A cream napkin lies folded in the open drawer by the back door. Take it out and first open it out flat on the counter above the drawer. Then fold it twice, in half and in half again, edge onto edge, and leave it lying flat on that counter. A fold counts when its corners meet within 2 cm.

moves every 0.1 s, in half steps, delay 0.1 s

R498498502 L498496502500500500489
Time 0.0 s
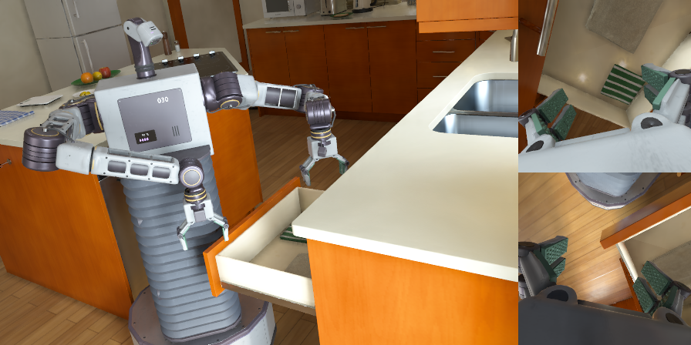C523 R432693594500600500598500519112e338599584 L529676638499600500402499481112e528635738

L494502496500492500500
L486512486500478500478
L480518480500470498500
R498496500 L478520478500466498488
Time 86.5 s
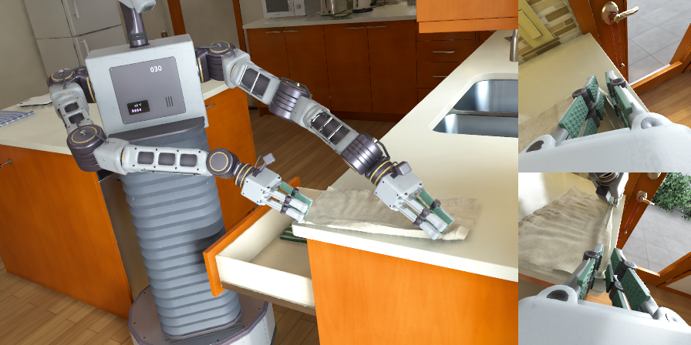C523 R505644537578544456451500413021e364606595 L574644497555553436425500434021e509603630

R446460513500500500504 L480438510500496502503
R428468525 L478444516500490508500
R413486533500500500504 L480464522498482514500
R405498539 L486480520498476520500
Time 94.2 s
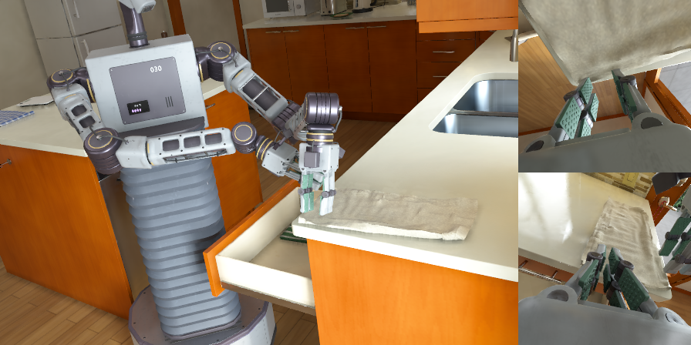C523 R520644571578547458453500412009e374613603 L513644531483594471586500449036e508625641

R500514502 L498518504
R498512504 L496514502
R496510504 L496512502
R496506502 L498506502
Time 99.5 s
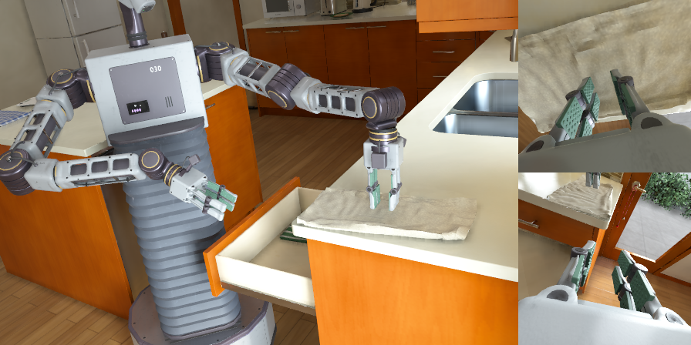C523 R456646558579544456452500413041e310617595 L554647532496600494588500453031e506589624

L492518508
L488516510e490498492
L494510510500500498500e506530506
hold
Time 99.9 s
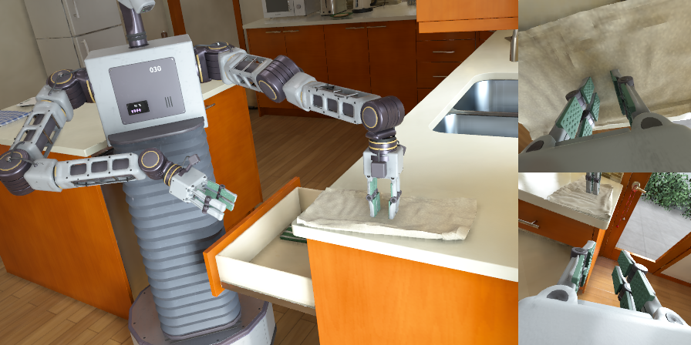C523 R456646558579544456452500413041e310617595 L554650532497600494588500453031e503585622

hold
hold
R498496500 L494504510500500500490
hold
hold
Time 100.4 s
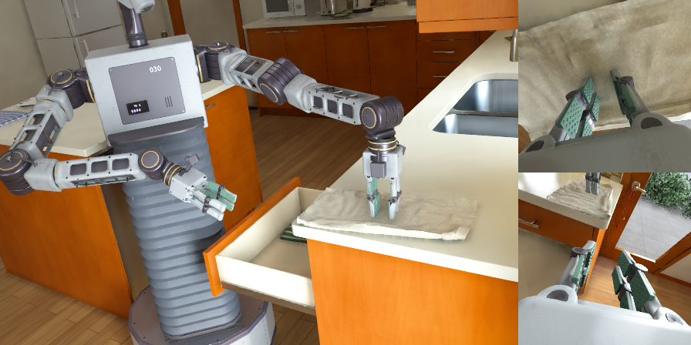C523 R456646558579544456452500413041e310616595 L554650531498600494588499453027e503585622

L492504512500500502497
hold
hold
hold
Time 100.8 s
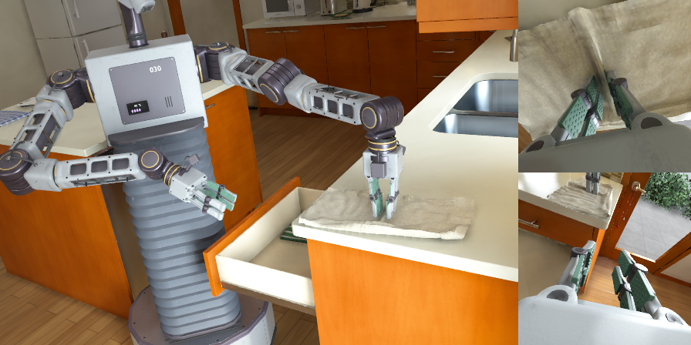C523 R456646558579544457452500413041e310616595 L554650532497600494588500453019e503585622

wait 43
L492504510500500500491
hold
hold
L494502510498500502497
hold
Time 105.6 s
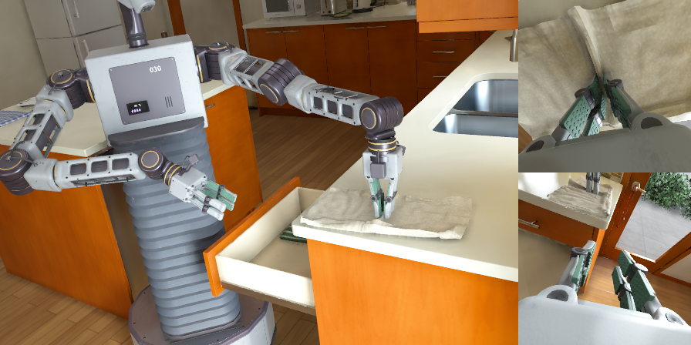C523 R456646558579544457452500413041e310616595 L554650532497600494588500453007e504586622

hold
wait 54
L492500510
Le494492496
L492498508
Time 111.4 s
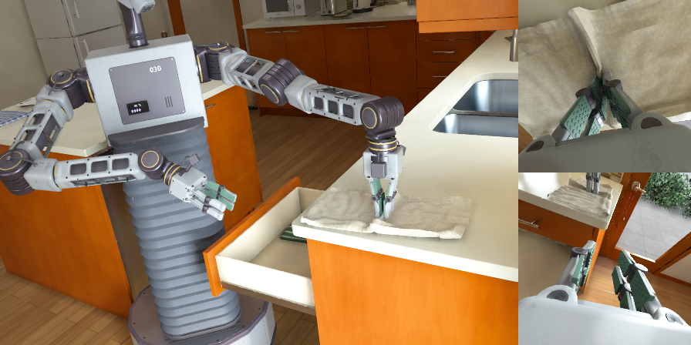C523 R456646558579544457452500413041e310616595 L554650532497600494588500453007e504586622

L492496508e490484494
R498500502 Le490492496
hold
hold
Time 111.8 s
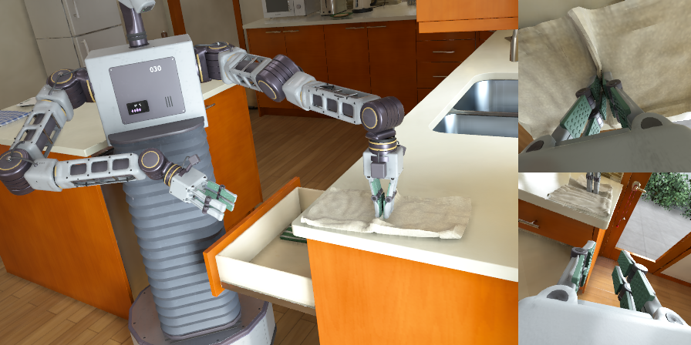C523 R456646558579544457452500413041e310617595 L554650532497600494588500453007e502582621

hold
L494498510e508522506
L494498510500500500509e512532512
Le508526510
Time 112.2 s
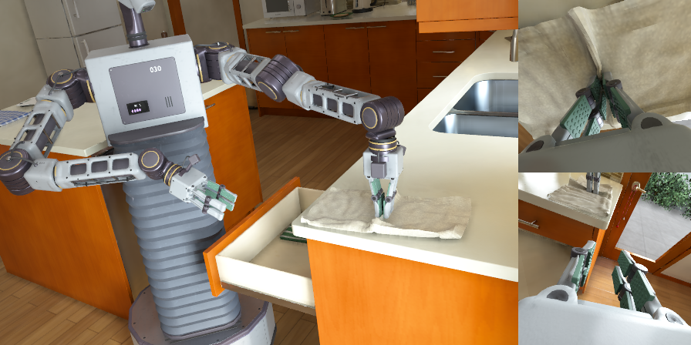C523 R456646558579544457452500413041e310617595 L554650532497600494588500453008e503585622

hold
hold
L492500510500500500516
hold
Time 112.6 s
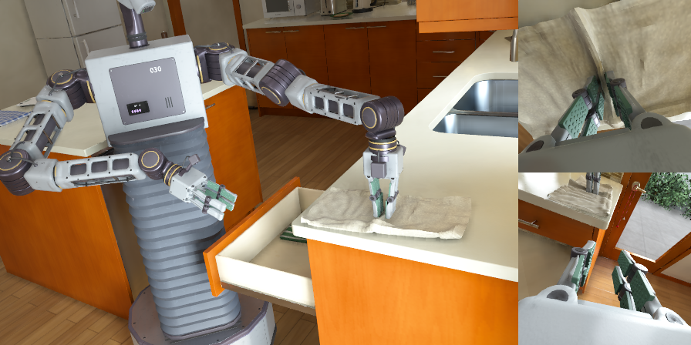C523 R456646558579544457452500413041e310617594 L554650532497600494588500453018e504587622

L494498512
hold
L494500510
Le492488492
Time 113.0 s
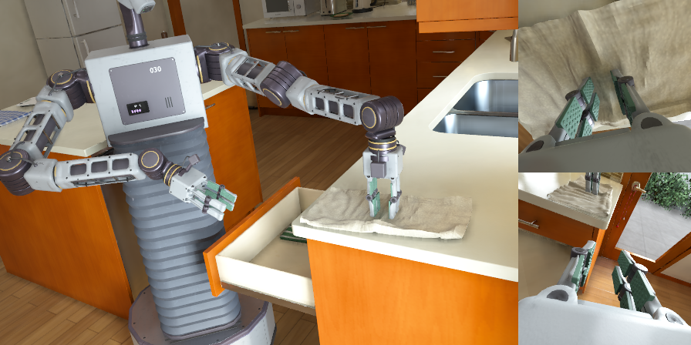C523 R456646558579544456452500413041e310617594 L554650532497600494588500453032e505588623

L492498508
L492492508498500502500e504502502
L496486508496500502492e514524514
L500482508492500504500
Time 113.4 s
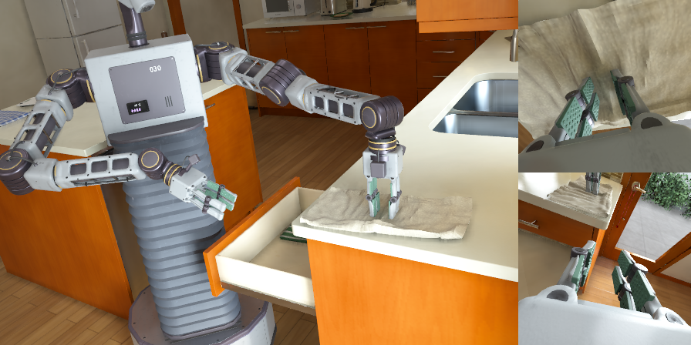C523 R456646558579544457452500413041e310617595 L554649532497600494588500453032e506590624

L500480508488500506496
L498486508
hold
hold
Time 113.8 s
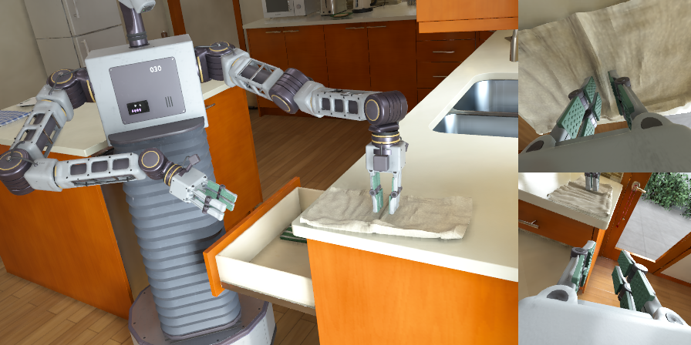C523 R456646558579544456452500413041e310616595 L555647532493599488588500453025e510594628

hold
hold
hold
hold
hold
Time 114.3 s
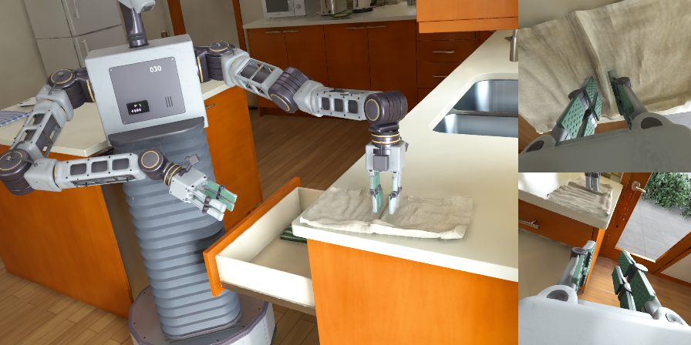C523 R456646558579544456452500413041e310616595 L555647532493599488588500453025e510594627

L494496508
hold
hold
hold
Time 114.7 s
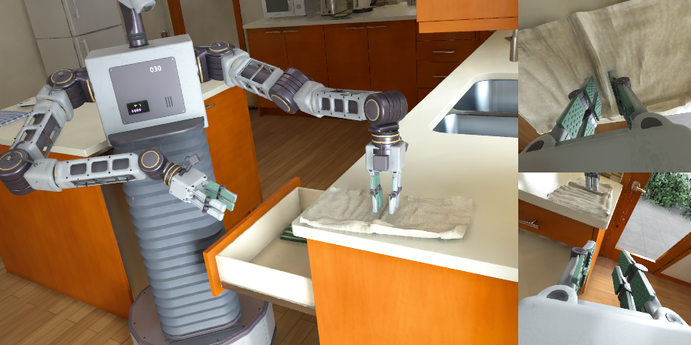C523 R456646558579544457452500413041e310616595 L555647532493599488588500453025e510595628

L496500506
L496506506
L494508506
L494506506
L494504508
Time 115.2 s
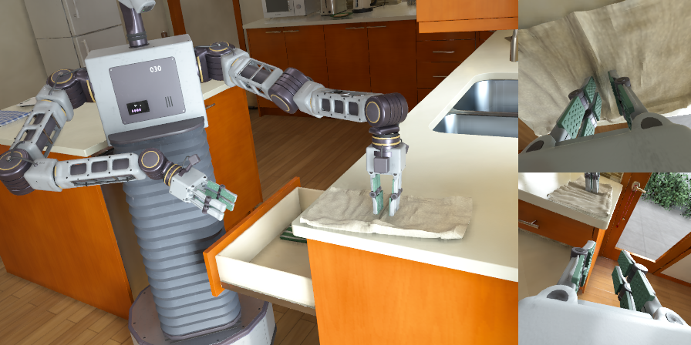C523 R456646558579544457452500413041e310616595 L555649532493599488588500453025e509595627

L496500508
hold
hold
L494502506
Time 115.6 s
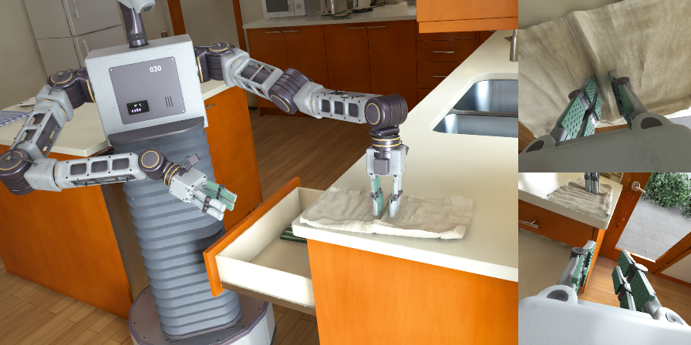C523 R456646558579544456452500413041e310616595 L555650532494599488588500453025e510595628

L494500506500500500490
L494500506500500500490
L494500506498500500490
L494500506498500500493
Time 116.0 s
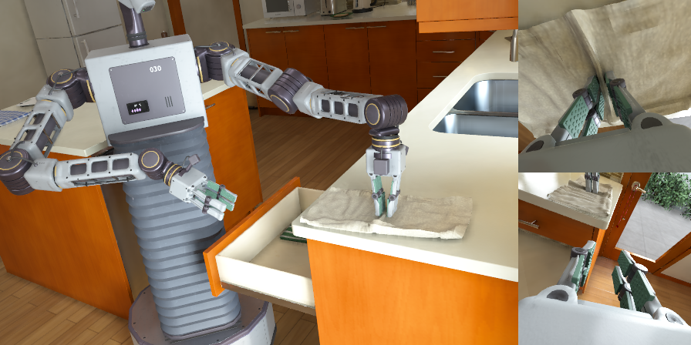C523 R456646558579544457452500413041e310616595 L555650532494599488588500453014e510596628

L496500508500500502493
hold
hold
hold
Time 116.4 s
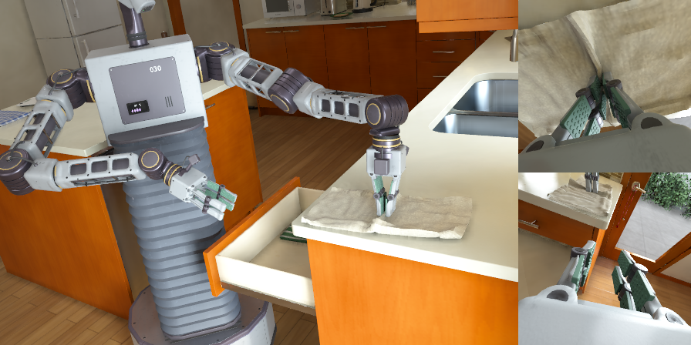C523 R456646558579544456452500413041e310616595 L555650532493599488588500453007e509595627

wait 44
L494498506500498500507
L494496506
L492492500498500500500
L490490494496500500500
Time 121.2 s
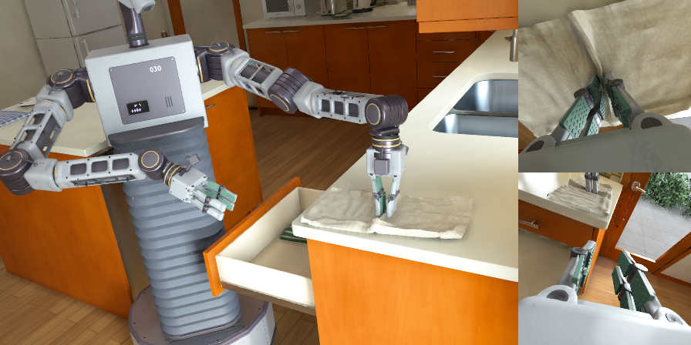C523 R456646558579544456452500413041e310616595 L555650532493599488589501454014e509594627

L488492490496500502500
L486498494
L486498500
L490500508
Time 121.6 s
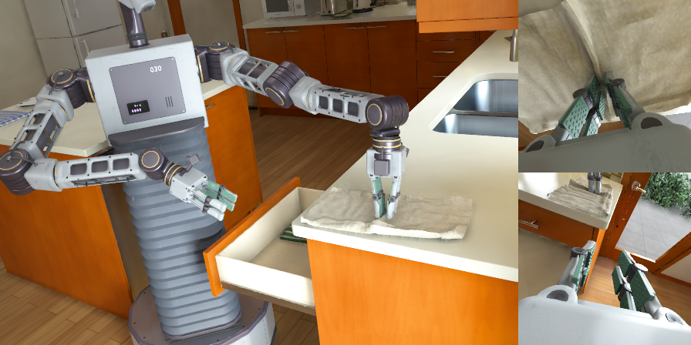C523 R456646558579544456452500413041e310616595 L554649529492599486589501454014e505587623

hold
L494500510
L494500508500500500493
L494500510500500500493
